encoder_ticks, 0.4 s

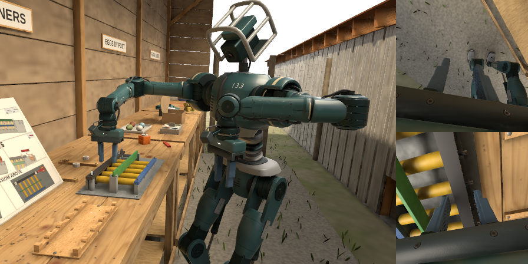R joints 92 43 -102 89 -88 79 1, 511 -228 72, 0 0 -100, 71 -71 0, 40. L joints 96 66 -96 118 -88 89 45, 394 280 132, 0 0 -100, -13 -99 0, 40. Torso joints 417. Base. Camera 958 808 421, -64 -74 -20, -76 65 6
3096,2532,882,3059,1044,2950,2059,40,3144,2798,957,3393,1049,3060,2556,40,417,0,0,2048

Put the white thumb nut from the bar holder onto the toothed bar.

3129,2585,908,2959,1073,3009,1905,40,3144,2798,957,3392,1049,3060,2555,40,417,0,0,2048
